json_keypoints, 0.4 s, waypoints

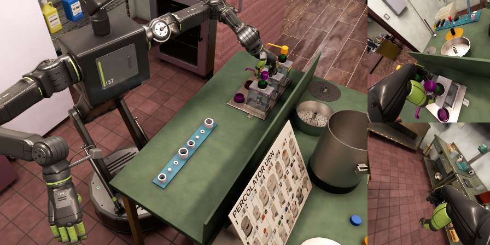R 541 -396 264, 1 0 -100, 93 -37 1, 50, tips 15 14 124, 21 79 125, 4 80 125, -12 80 122, -27 82 109. L 380 536 203, -1 0 -100, -35 -94 1, 40, tips 15 -19 125, 24 -74 126, 6 -75 125, -10 -40 66, -21 -40 59. Base. Camera 1016 -423 1066, -54 43 -73, 63 78 -1
{"right": {"points": [540.3, -396.0, 384.3, 508.2, -383.4, 264.1, 573.7, -409.1, 264.5], "thumb": [15.0, 14.2, 124.1], "index": [21.0, 79.4, 125.2], "middle": [4.1, 79.7, 125.4], "ring": [-12.4, 79.9, 121.8], "little": [-27.2, 81.7, 109.1]}, "left": {"points": [381.0, 536.8, 322.5, 369.3, 508.2, 202.7, 390.5, 564.4, 202.3], "thumb": [14.8, -19.3, 124.5], "index": [24.0, -74.1, 125.7], "middle": [6.0, -74.6, 125.2], "ring": [-10.1, -40.1, 65.8], "little": [-21.4, -39.6, 58.8]}, "base": [0.0, 0.0, 0.000]}

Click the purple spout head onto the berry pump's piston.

{"right": {"points": [540.1, -396.1, 384.3, 508.0, -383.5, 264.1, 573.7, -409.3, 264.6], "thumb": [15.1, 14.8, 124.5], "index": [20.9, 79.7, 125.2], "middle": [4.0, 79.5, 125.4], "ring": [-12.5, 80.6, 121.7], "little": [-27.1, 81.8, 109.1]}, "left": {"points": [379.4, 538.7, 323.8, 367.0, 511.7, 203.5, 391.8, 567.8, 204.1], "thumb": [14.3, -18.7, 124.5], "index": [24.0, -75.0, 125.7], "middle": [6.0, -75.4, 125.2], "ring": [-10.2, -39.8, 65.9], "little": [-21.5, -38.6, 59.7]}, "base": [0.1, -0.1, 0.000]}
